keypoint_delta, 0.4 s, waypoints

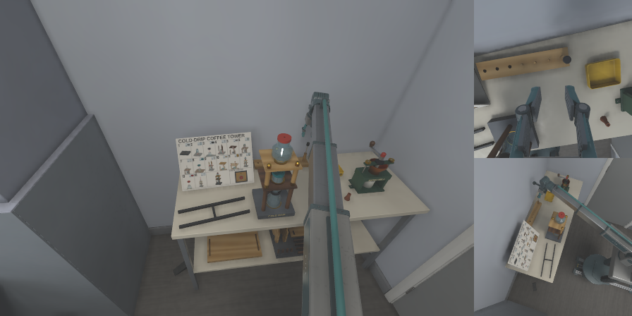R 400 657 1004, 1 98 19, 100 0 -6, 36. Camera 921, 0 64 77, 100 0 0

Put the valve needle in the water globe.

R536563543500500504500500504
